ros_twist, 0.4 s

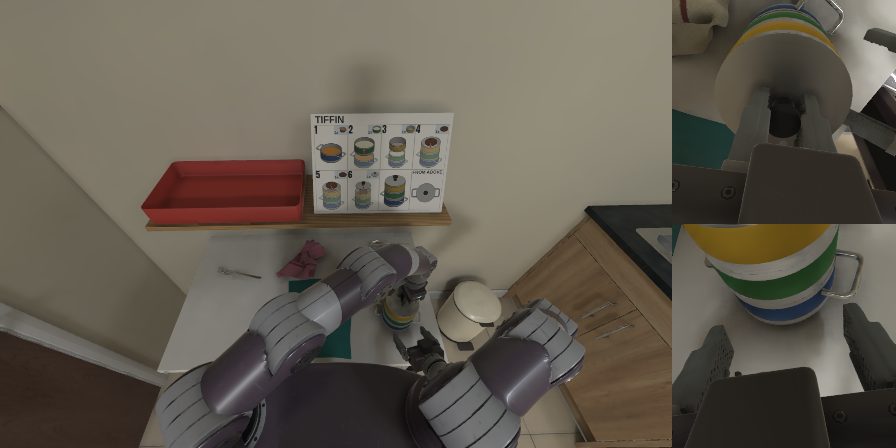R 305 -251 63, 79 21 -57, 25 -97 -1, 90. L 393 -230 157, 0 1 -100, -97 -26 0, 24. Base. Head 0 48. Camera 21 -4 944, 67 0 -74, 0 -100 0

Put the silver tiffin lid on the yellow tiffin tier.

right_twist: {linear: {x: 0.000, y: 0.000, z: 0.000}, angular: {x: 0.00, y: 0.00, z: 0.00}}
right_gripper: {position: 0.090}
left_twist: {linear: {x: -0.001, y: -0.001, z: 0.029}, angular: {x: 0.00, y: 0.00, z: 0.02}}
left_gripper: {position: 0.000}
cmd_vel: {linear: {x: 0.000, y: 0.000}, angular: {z: 0.000}}
head: {pan: 0.00, tilt: 0.00}
